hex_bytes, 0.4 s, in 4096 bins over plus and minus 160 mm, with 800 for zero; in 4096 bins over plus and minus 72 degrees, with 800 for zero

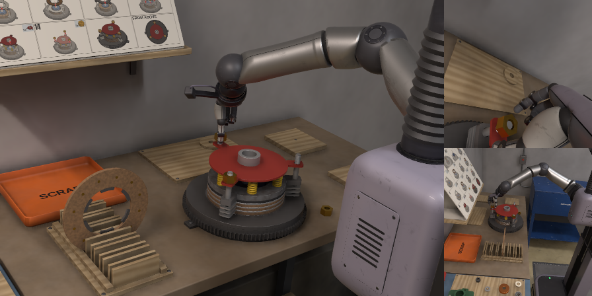R 39 533 1255, 0 100 0, 2 0 100, 30, tips 12 10 105, 13 68 106, 5 37 63, -8 34 55. Base. Camera 676, 3 41 91, 100 -8 0

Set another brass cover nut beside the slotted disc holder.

8027FF7FE7FC803825B0D80282F8007F37CF800800800800800800800800800800
